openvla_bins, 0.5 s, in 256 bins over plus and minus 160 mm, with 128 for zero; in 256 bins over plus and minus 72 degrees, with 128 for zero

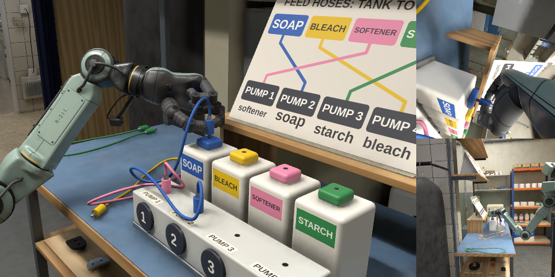R 8 -24 845, 58 58 -58, 79 -23 56, 2, tips 23 40 129, 24 70 131, 8 54 76, -14 51 67. Base. Camera 443, 0 -95 -32

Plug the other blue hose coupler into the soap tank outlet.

127 140 131 133 130 122 0 128 128 128 128 128 128 128 128 128 128 128 128 128 128 128
